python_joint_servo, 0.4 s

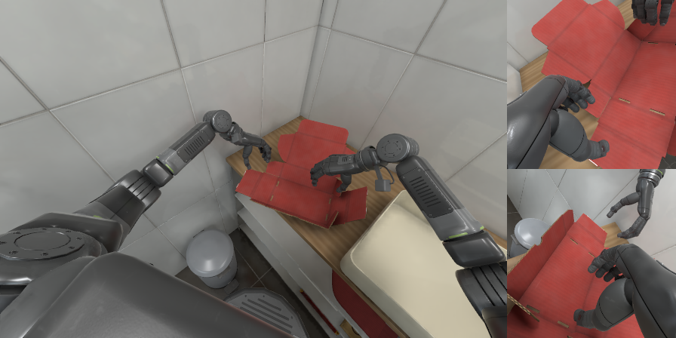R joints 53 23 -50 79 80 -77 -51, 494 -52 921, 2 2 -100, 0 100 2, 60, tips 15 9 124, 21 84 125, 4 84 125, -13 85 122, -27 87 110. L joints 38 34 -31 78 73 -69 -20, 528 200 890, -16 -22 -96, -76 65 -2, 60, tips 15 -10 124, 21 -84 125, 4 -84 125, -12 -85 122, -27 -87 109. Torso joints 361. Base. Head 22 50. Camera 67 30 1448, 59 24 -77, 38 -93 0
right.servo_j([0.920, 0.403, -0.880, 1.380, 1.393, -1.339, -0.891])
right.gripper.move(0.060)
right.move_thumb(0.015, 0.009, 0.124)
right.move_index(0.021, 0.084, 0.125)
right.move_middle(0.004, 0.084, 0.125)
right.move_ring(-0.013, 0.085, 0.122)
right.move_little(-0.027, 0.087, 0.110)
left.servo_j([0.672, 0.600, -0.539, 1.369, 1.275, -1.203, -0.353])
left.gripper.move(0.060)
left.move_thumb(0.015, -0.010, 0.124)
left.move_index(0.021, -0.084, 0.125)
left.move_middle(0.004, -0.084, 0.125)
left.move_ring(-0.012, -0.085, 0.122)
left.move_little(-0.027, -0.087, 0.109)
torso.move(0.361)
base.move(0.000, 0.000, 0.000)
head.move(0.385, 0.874)

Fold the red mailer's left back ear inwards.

right.servo_j([0.844, 0.326, -0.922, 1.235, 1.333, -1.233, -0.985])
right.move_thumb(0.015, 0.010, 0.124)
right.move_index(0.020, 0.084, 0.125)
right.move_middle(0.004, 0.085, 0.125)
left.servo_j([0.601, 0.577, -0.470, 1.329, 1.136, -1.034, -0.005])
left.move_thumb(0.014, -0.009, 0.124)
head.move(0.387, 0.874)
